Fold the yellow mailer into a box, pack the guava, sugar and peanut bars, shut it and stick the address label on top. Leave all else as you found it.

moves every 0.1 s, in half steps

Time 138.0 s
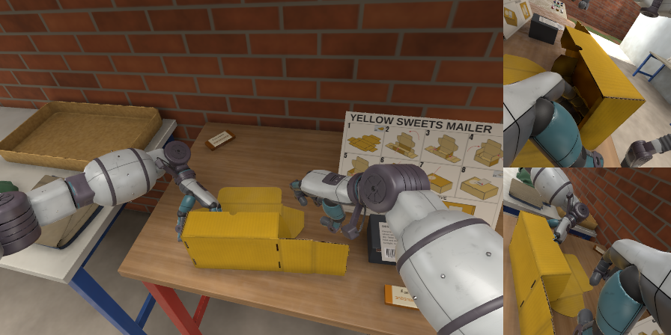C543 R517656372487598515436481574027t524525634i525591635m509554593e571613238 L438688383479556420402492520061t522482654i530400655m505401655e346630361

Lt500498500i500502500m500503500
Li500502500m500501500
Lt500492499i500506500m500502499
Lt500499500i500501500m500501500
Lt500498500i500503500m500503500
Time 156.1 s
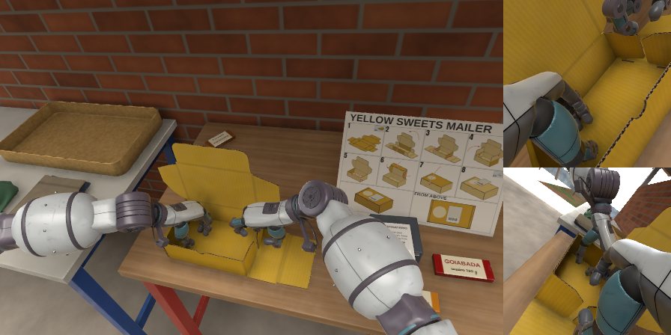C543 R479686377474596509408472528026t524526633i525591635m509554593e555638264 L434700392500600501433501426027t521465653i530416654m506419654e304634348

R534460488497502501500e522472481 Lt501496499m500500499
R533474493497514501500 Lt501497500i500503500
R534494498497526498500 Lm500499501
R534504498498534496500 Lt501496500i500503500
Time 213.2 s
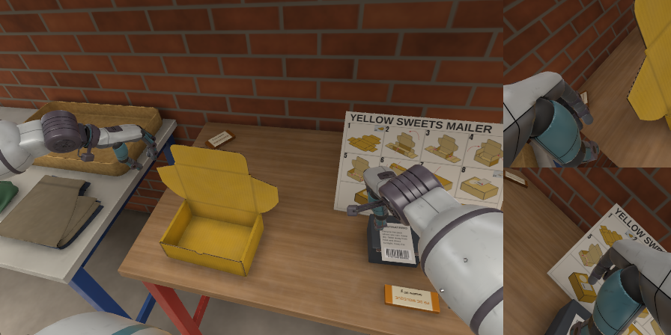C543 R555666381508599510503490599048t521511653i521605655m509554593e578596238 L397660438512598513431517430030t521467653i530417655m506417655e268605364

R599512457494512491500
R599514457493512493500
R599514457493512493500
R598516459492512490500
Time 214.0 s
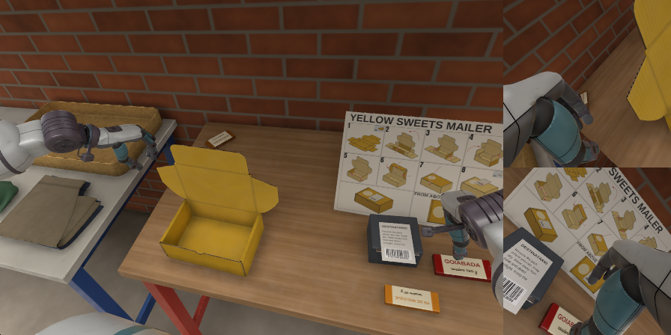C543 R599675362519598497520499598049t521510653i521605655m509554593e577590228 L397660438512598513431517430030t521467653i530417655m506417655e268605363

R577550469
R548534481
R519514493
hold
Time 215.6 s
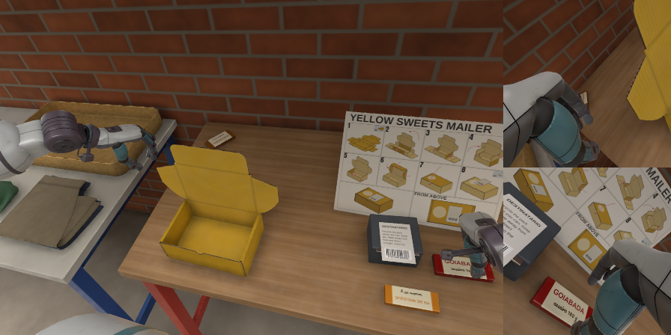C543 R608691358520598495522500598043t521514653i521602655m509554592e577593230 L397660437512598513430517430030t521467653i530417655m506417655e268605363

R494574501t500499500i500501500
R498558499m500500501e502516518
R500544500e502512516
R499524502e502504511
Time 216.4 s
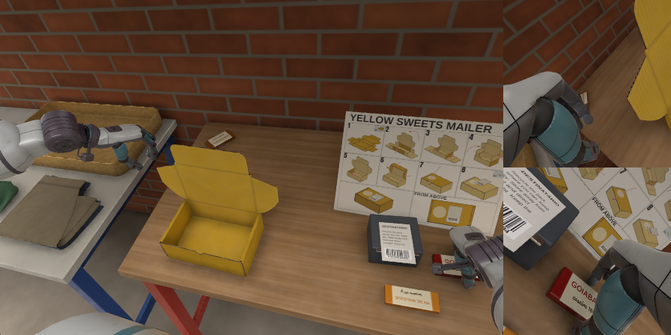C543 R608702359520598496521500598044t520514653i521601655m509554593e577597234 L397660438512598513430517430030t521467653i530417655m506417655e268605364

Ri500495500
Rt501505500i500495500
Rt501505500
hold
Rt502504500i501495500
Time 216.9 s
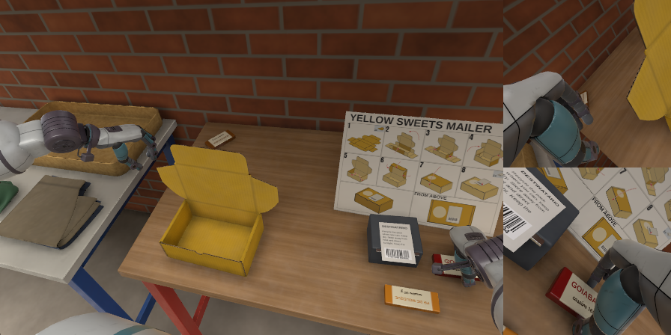C543 R608702359520598496521500598038t520517653i521596655m509554593e577597234 L397660438512598513430517430030t521467653i530417655m506417655e268605364

Rt502513499i502487498m500500497
Rt502521497i503479496m500499496
Rt502521497i502481497m500500496
Rt502519498i502485498m500500496
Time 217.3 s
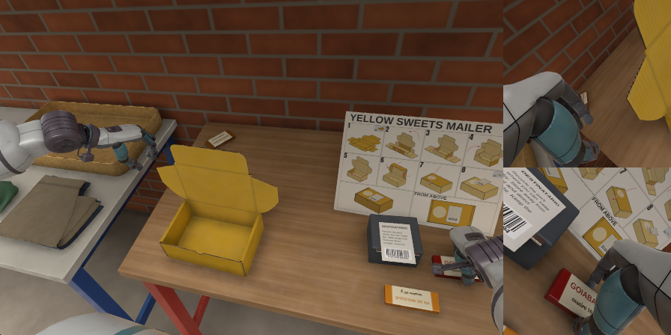C543 R608702359520598495521500598031t520520653i522590654m509554589e577597234 L397660438512598513430517430030t521467653i530417655m506417655e268605364

Rt503523497i503482497m500500496
Rt503524496i503481496m500500496
Rm500500496
Rt503524495i503479495m500500496
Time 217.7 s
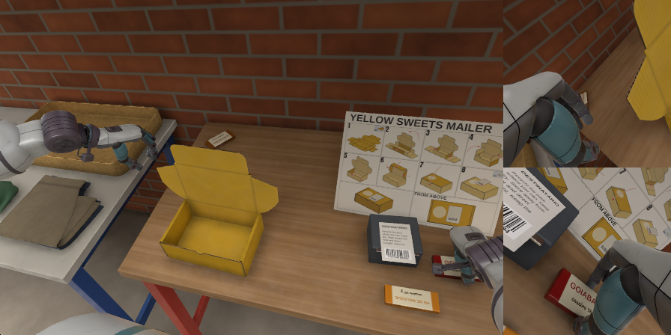C543 R608702359520598496521500598031t521521653i522590654m509554584e577597234 L397660438512598513430517430030t521467653i530417655m506417655e268605364

Rm500500496
Rm500501497
R502502501
R500492500
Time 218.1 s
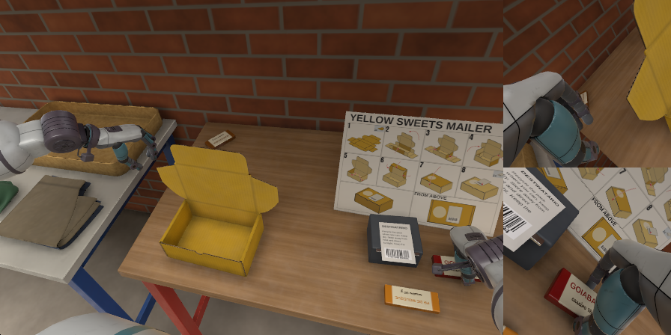C543 R608702359520598496521500598031t521521653i523590654m509555579e577597234 L397660438512598513430517430030t521467653i530417655m506417655e268605364

R500476500
R500446500
R500426500
R498442499
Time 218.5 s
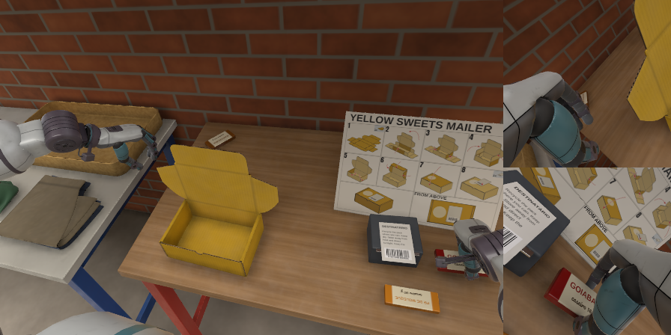C543 R608693359520598496521500598031t521521653i523590654m509555579e577594231 L397660438512598513430517430030t521467653i530417655m506417655e268605364

R500474500
hold
hold
R500500500
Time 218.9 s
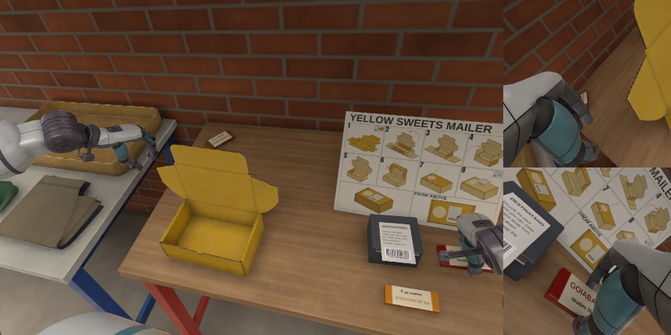C543 R608690359520598496521500598031t521521653i523590654m509555579e577593230 L397660438512598513430517430030t521467653i530417655m506417655e268605364

hold
hold
R499498497
hold
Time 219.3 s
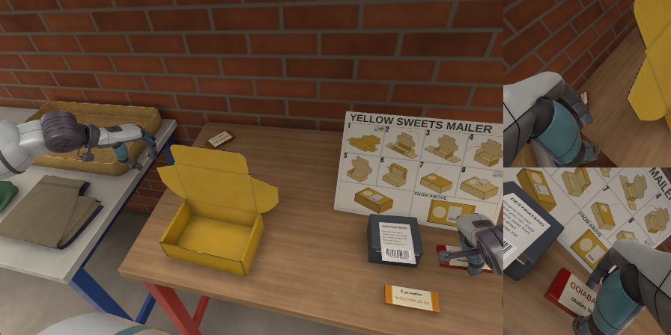C543 R608690359520598496521500598031t521521653i523590654m509555579e577593230 L397660438512598513430517430030t521467653i530417655m506417655e268605364

hold
hold
R492454502
R479414503
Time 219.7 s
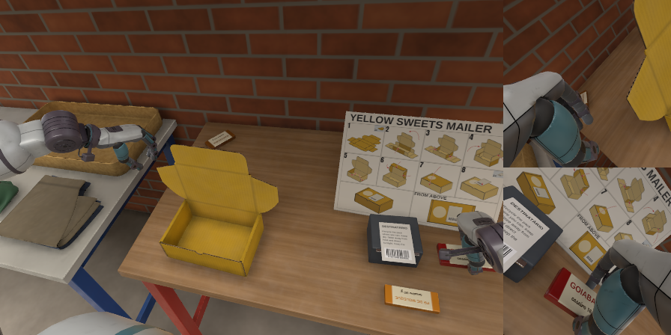C543 R607685359520598496521499598031t521521653i523590654m509555579e577592229 L397660438512599512430517430030t521467653i530417655m506417655e268605364

R455398507
R430422505500498500500
R410452506498486499500
R400480504497474501500
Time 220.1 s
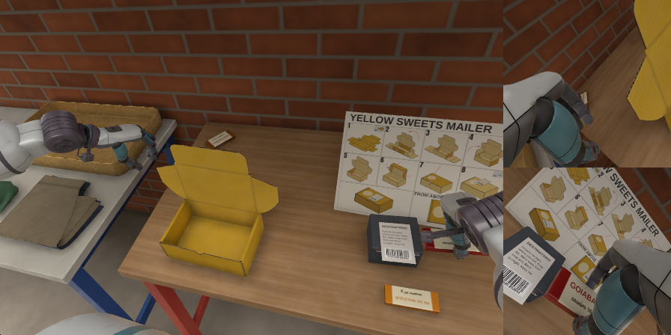C543 R592671360522598497515500599031t521521653i523590654m509555579e576588225 L397660438512598513430517430030t521467653i530417655m506417655e268605364

R392496504499466502500
R392498504499462502500
R392496504499460502500
R392496504499462502500
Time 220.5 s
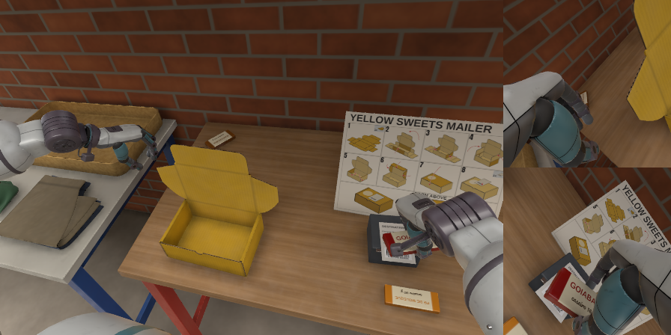C543 R570670361522598502489500599031t521521653i523590654m509555579e576587224 L397660438512598513430517430030t521467653i530417655m506417655e268605364

R394498503499462502500
R394500503499462502500
R392498504501462503500
R392498504501462503500
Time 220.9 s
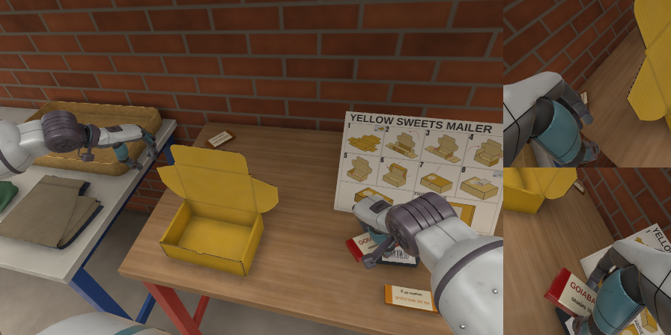C543 R549669362520598508463500593031t521521653i523590654m509555579e576589226 L397660438512598513430517430030t521467653i530417655m506417655e268605364

R392496504499462502500
R392498504499460502500
R393498507499460502500
R395500508499462502500e508526546
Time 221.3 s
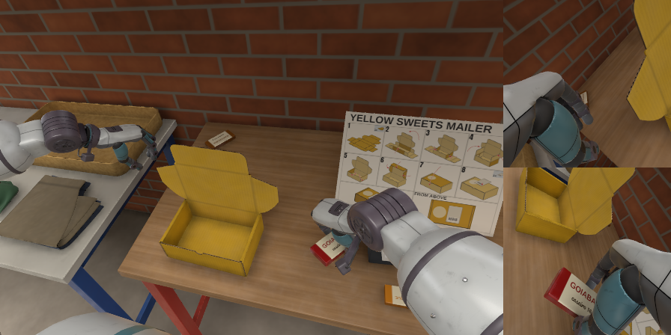C543 R527669363517598513439500579031t521521653i523590654m509555579e577593232 L397660438512598513430517430030t521467653i530417655m506417655e268605364

R394500513499462502500e508528558
R396498516500462500500e506532568
R394502520499462502500
R397504524499462502500
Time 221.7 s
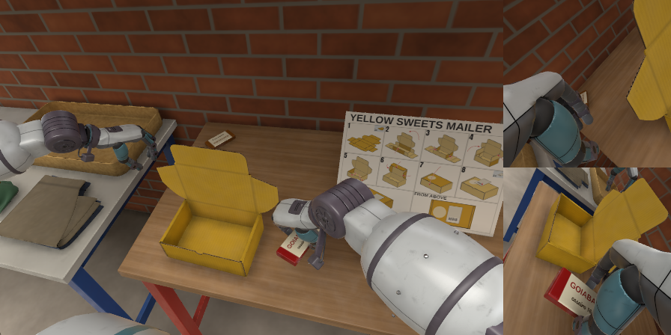C543 R508669366514598516422501563031t521521653i523590654m509555579e579600246 L397660438512599512430517430030t521467653i530417655m506417655e268605364

R399502528499462502500
R399504528500464500500
R399502528500464500500e488540599
R397504526499464502500e483538603
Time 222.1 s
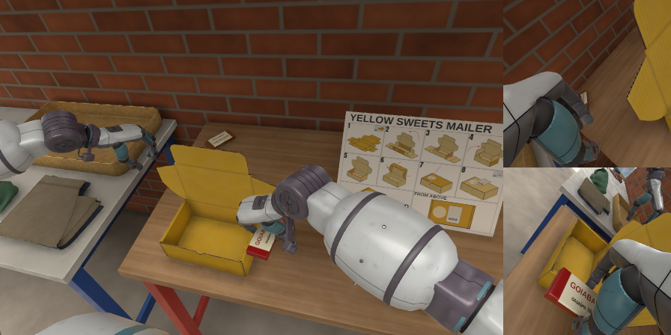C543 R484670372508598519407501537031t521521653i523590654m509555579e577610265 L397660438512599513430517430030t521467653i530417655m506417655e268605364

R395502530499476502500e478536605
R394510531
R397512538
R401522543
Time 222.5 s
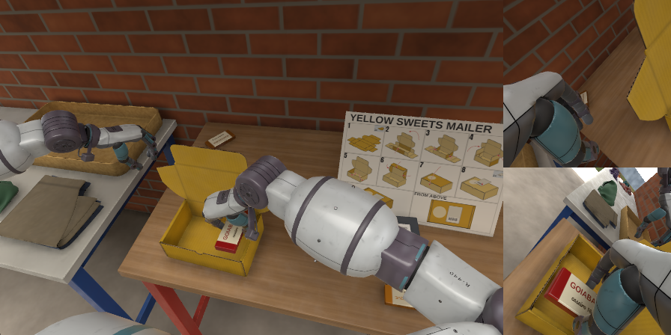C543 R463672379507598519405501530031t521521653i523590654m509555579e571618287 L397660438512599513430517430030t521467653i530417655m506417655e268605364

R412538548
R427558546
R456580531e466548538
R483592515e480542506
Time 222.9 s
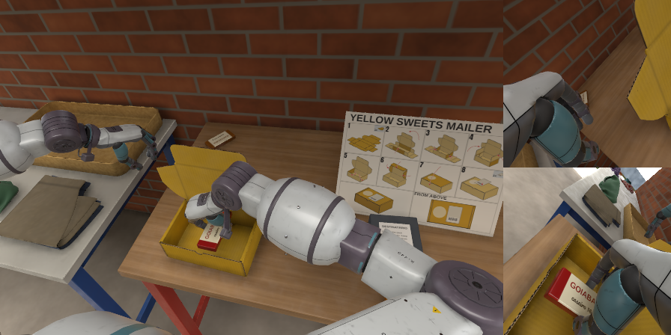C543 R450685387507598519405501530031t521521653i523590654m509555579e562629302 L397660438512599512430517430030t521467653i530417655m506417655e268605364

R500588504e489536491
R504574500e491530487
R505556503e495522490
R504538505
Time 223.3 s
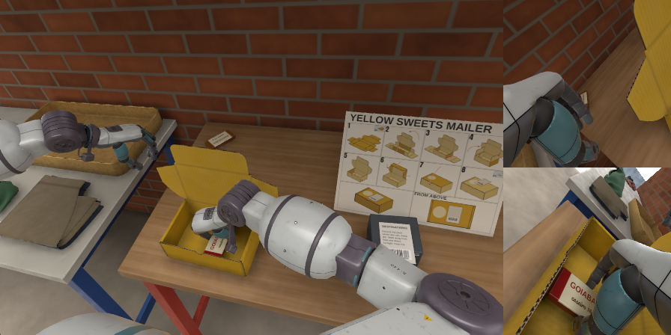C543 R450699388506598519405500530031t521521653i523590654m509555579e560635301 L397660438512598513430517430030t521467653i530417655m506417655e268605364

R502522501
R500508500t502518497i502484497m500501499
Rt500506499i500495499m500501500
Rt500501500i500501500m500499500
Rt501500500m500499501
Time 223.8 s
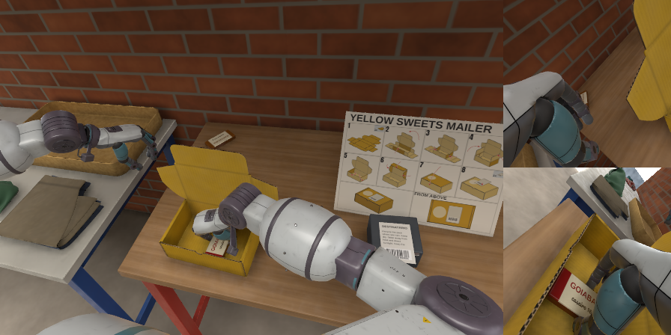C543 R450701388506598520405500530033t521519653i522591654m509555579e559636300 L397660437512598513430517430030t521467653i530417655m506417655e268605363

Rt501500500i500501500
Rt500499500i500502500
Rt500498500i500504500
Rt500494500i500510501m500500504
Rt500491500i499514501m500500507
Ri499515500m500499509
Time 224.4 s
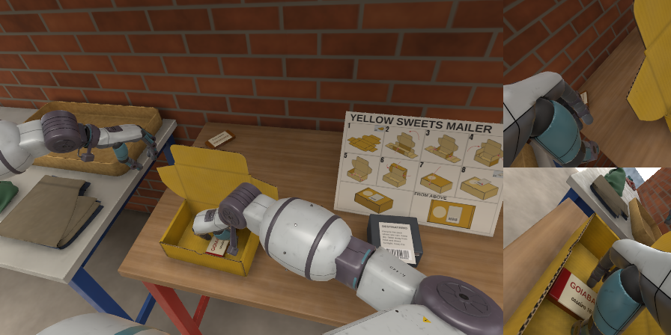C543 R450701388506598520405500530045t521512653i522600655m509554585e559636300 L397660438512598513430517430030t521467653i530417655m506417655e268605364

Rt500499500i499512500m500500507
Ri500508500m500500505
Rt500503500i500503500m500500503
Rt501507500i501497500
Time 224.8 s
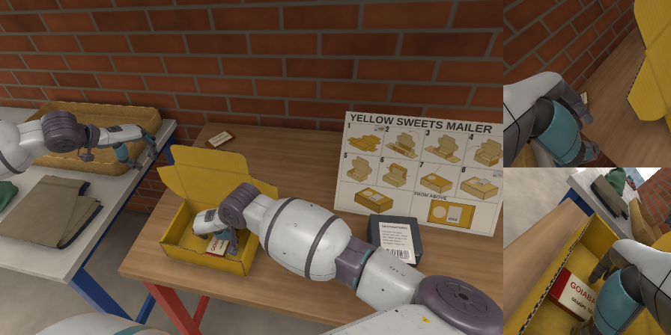C543 R450701388506598520405500530050t521511653i521608655m509554592e559636301 L397660438512598513430517430030t521467653i530417655m506417655e268605364

Rt501513500i501489500m500500498
Rt502519499i502481500m500500496
Rt502517499i502481499
Rt501512499i501487499m500500496 Li500499500
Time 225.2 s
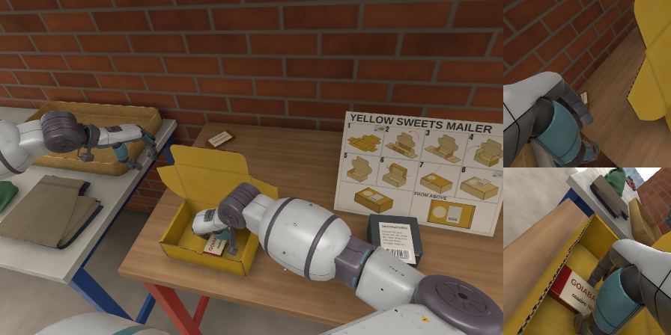C543 R450701388506598520405500530030t522525653i522596655m509554588e559636301 L397660438512598513431517430030t521467653i530417655m506417655e268605363

Rt500510499i501488499m500500496 Lt500509502i500487500m500495500
Rt500511499i501487499m500500496 Lt499532502i500464497m500479500
Rt501511498m500500496 Lt499558491i500445488m500453494
R503506499t501512498i502486498m500500496 Lt499559480i500445479m500440483
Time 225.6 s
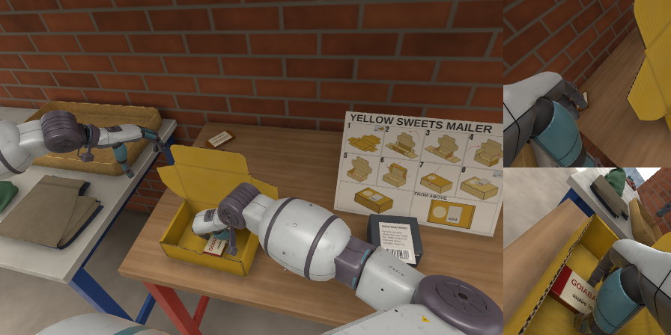C543 R450701388506598520405500530029t521526653i521596655m509554583e559636301 L397660437512598513430517430094t521500655i530380652m506392654e268605363

Lt499541479m500451480
Rm500501497 Lt500521484i500481487
Lt501508493i500491494m500487491
Lt502503496
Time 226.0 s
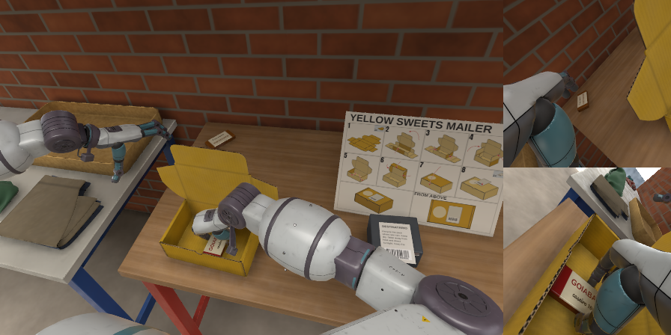C543 R450701388506598520405500530029t521526653i521596655m509555579e559636301 L397660438512598513430517430119t521543632i530341631m505341633e268605363

Lt501502497
Rt500508499i501490499m500501499 Lt500501498
R503498499t500504500i501493500 L505502508t500498501i500502502m500502502
R503460499t500503500i501495500m500500501 L523506539499502502500t500494504i500506505m500506505
R502414501t501502500i501496500m500499503 L544512571500504504500t500492508i500509508m500509508
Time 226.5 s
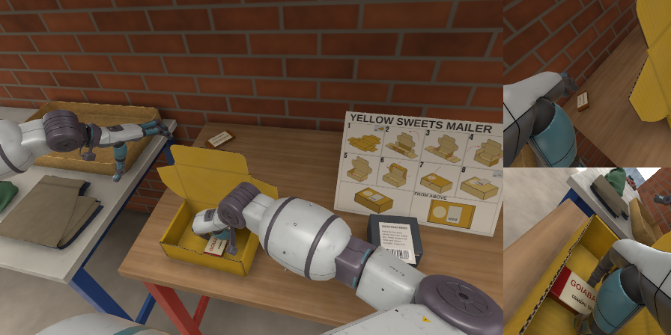C543 R450698388506598519405500530031t521524653i522596655m509556579e560635301 L398660440512599512430517430119t521542632i530343633m505342634e270606366

R502384501t501500500i500500499m500499506 L555514592500504507500t500490509i500510509m500510509
R509386497500500500500m500499508e519444507 L556516593500506507500t500489509i500511509m500511509e579518570
R536402485t500501500i500499500m500499507 L555514595500506507500t500490507i500505504m500505504e583512568
R566422471t500490500i500506501m500500505 L555514592500506507500i500505504m500505504e585510564
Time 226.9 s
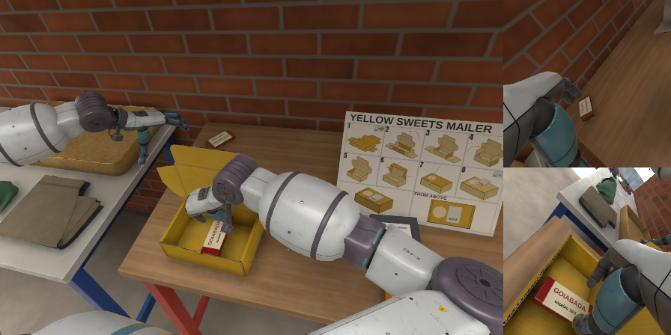C543 R453676387507598521405500530031t522524653i522596654m509554587e564624301 L410663459508599511427513433119t521529643i530355644m506355645e286610380

R590456460t499494500i499502501m500500506 L556516591502506508500t500496503i500505504m500505504e590512560
R601478458t500493500i500504500 L557514589502506508500t500497502i500505504e590510556
R571494472t500495500i500503500 L537508560t500497501i500506503m500505503
L513506525t500499501i500503502m500502501
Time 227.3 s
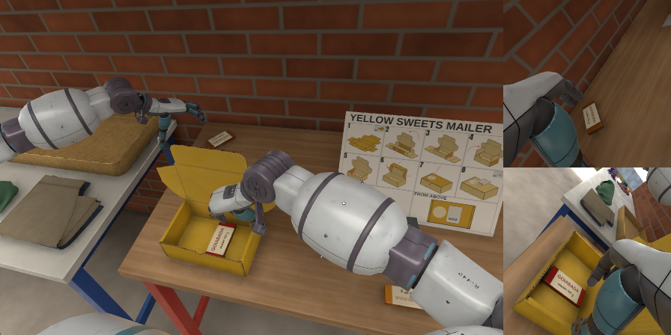C543 R471670380506598520405500530042t522515654i521601655m509554593e572616284 L421666475503600509423508436119t521523647i530361648m506360649e303612391

Lt500498499i500508503m500505502
Lt500504498i500501501m500502501
Lt500499501m500501501
Lt500495502i500502501m500501500
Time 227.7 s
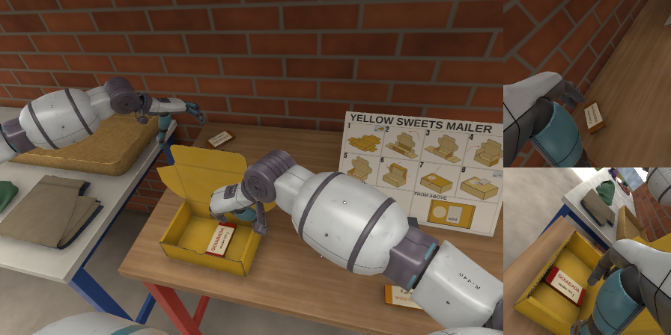C543 R470669380507598520405500530045t522513654i521603655m509554593e572616284 L419666476503599510424509436119t521524646i530364650m506363650e303612391

Lt500499500i500499499m500499500
R532498492 L515504524501502503500t500500501i500499499
R573492478 L534512558498504506500t500502500i500499500m500499501
R607492471 L555518581497506508500i500499500m500501500
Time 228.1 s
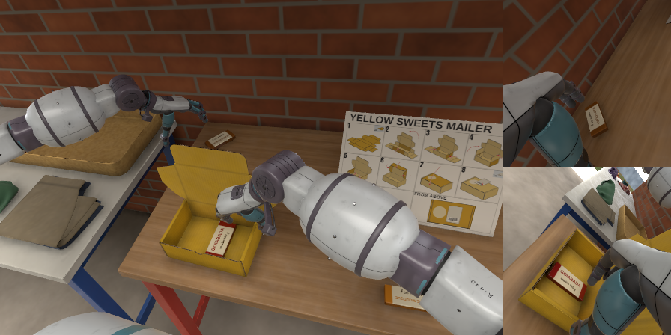C543 R476669378507598520405500530045t522513654i521603655m509554593e574614278 L422667481502599510423508437119t521522648i530363649m506362651e309613394

R618496472 L563524586499506509500t500495501i500503501m500503501
R618498476 L564532584502506508500t500498500i500501500m500501500e617502540
R614498478 L561538582502506508500t500496501i500502501m500501500
R613496480 L558544576501504506500t500494502i500504501m500502500
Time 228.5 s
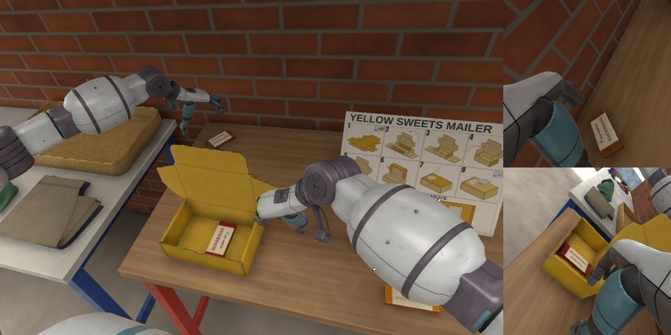C543 R500668373506598520405500530045t522513654i521603655m509554593e578607260 L435673499496600509419502441119t521518648i530365650m506364651e333614402

R612498477 L556550567t500490503i500507502m500504501
R612500477 L541538548i500505502
R611498479500502500500e501466451 L521518523504500500500t500496501i500502501
R579498484 Lt500510498i500494499m500497500
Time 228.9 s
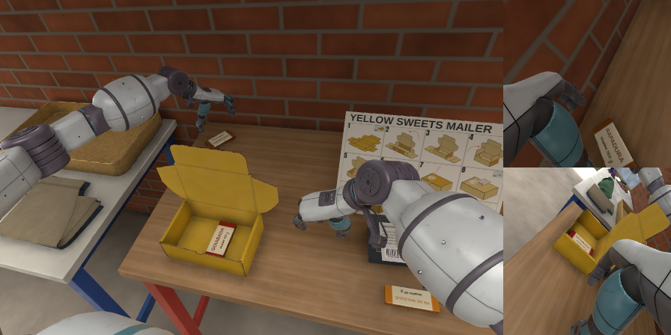C543 R521668369506598520405499530045t522513654i521603655m509554593e579600247 L443680508495600508419501441119t521509651i529371652m506368652e351616404

R536496492 Li500493498
Lt500508498
hold
R499502502
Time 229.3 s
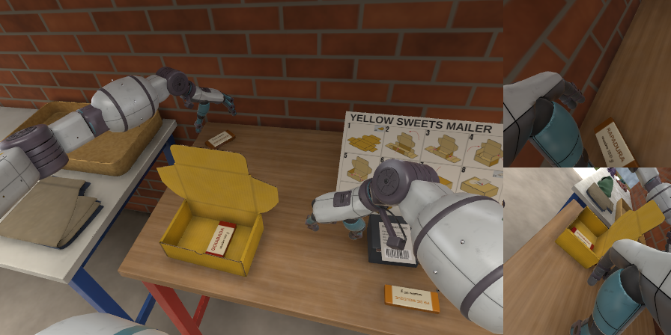C543 R528667367506598520405499531045t522513654i521603655m509554593e579599245 L443680508495599510419502441119t521519649i530365651m506365652e350617404

hold
hold
R500500500 L502498501
R499502502
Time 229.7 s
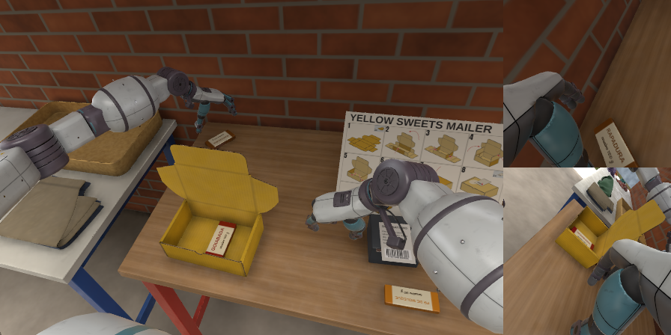C543 R528667367506598520405500531045t522513654i521603655m509554593e579599245 L443680508495599510419502441119t521519649i530364650m506365652e351617404

hold
hold
hold
L500534493t500499500i500502500
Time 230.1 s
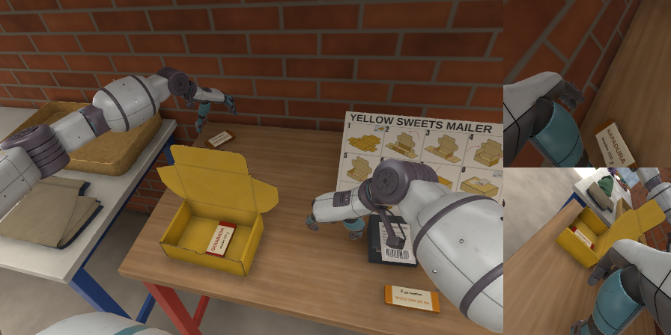C543 R528668368506598520405500531045t522513654i521603655m509554593e579599245 L443680509495599510419502441119t521519649i530364650m506365652e351617404

L501570487500502500500t500495501i500504501m500502500e503528492
L501590487t500499501i500501501m500501501
L500574496500502500500t500498501m500501500
L499562497t500494502i500503501m500502501
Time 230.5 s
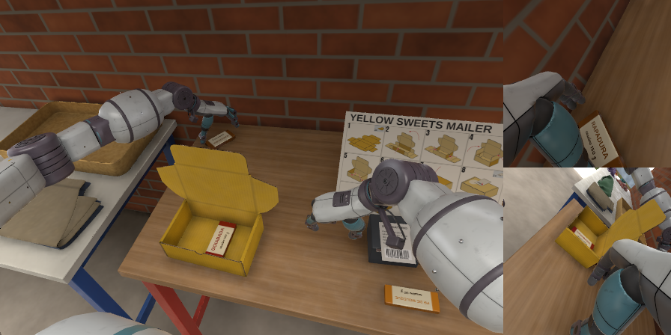C543 R528668368506598520405500531045t522513654i521603655m509554593e579599245 L444695507495599509418501442119t521517650i529366651m506366652e353623402

L498546499t500501500i500501500m500501500
L500526500t500503499
L500510500m500499500
L500500500
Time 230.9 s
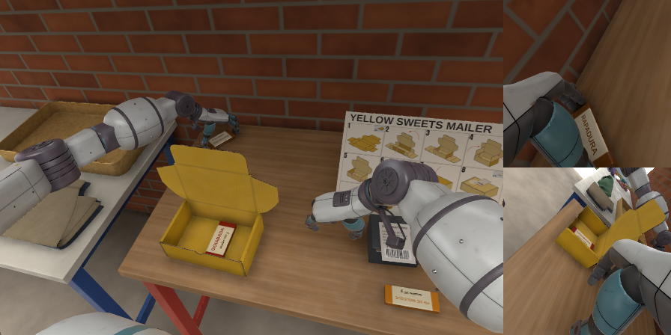C543 R528667368506598520405500531045t522513654i521603655m509554593e579599245 L444701507495599509418502443119t522517650i529367651m506367652e355626401

Lt500499501m500501501
Lt500496502i500503502m500505502
Lt500495502
Lt500495502i500505502m500505501
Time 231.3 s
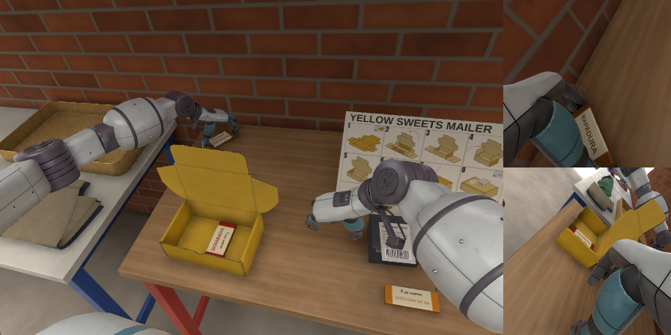C543 R528668368506598520405500531045t522513654i521603655m509554593e579599245 L443701507495599509418502443119t521514651i529369653m506370654e355626401

Li500505501m500504500
Li500503501
Lt500501500i500503501m500501500
Lt500497501i500505502m500501501
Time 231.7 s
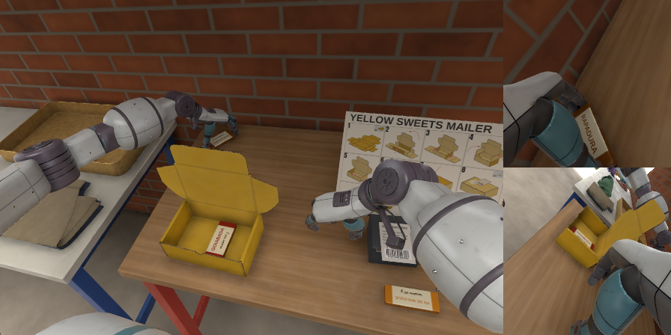C543 R528668368506598520405500531045t522513654i521603655m509554593e579599245 L443701507495599509418502443118t521513652i529374654m506374654e355626401

Lt500489503i500510502m500504501
Lt500480504i500515502m500508500
Lt500475504i500517502m500508500
hold
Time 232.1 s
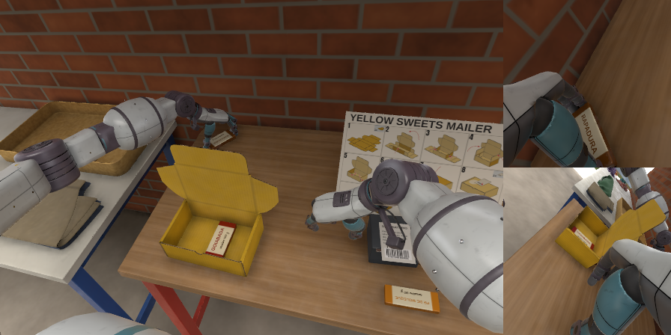C543 R528668368506598520405500531045t522513654i521603655m509554593e579599245 L443701507495599509418501442112t521510653i530378655m506378655e355626401

Lt501475504i500518502m500508500
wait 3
L500498500
L500488500
L500472500
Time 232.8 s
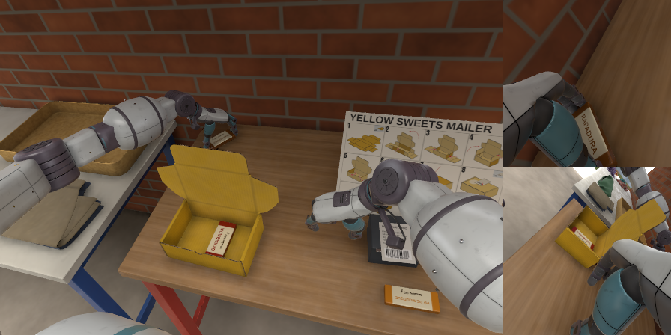C543 R528668368506598520405500531045t522513654i521603655m509554593e579599245 L443700507495599509418501443111t522510653i530379655m506379654e355626401

L500444500
L500426500e479462510
L500442500
L500476500
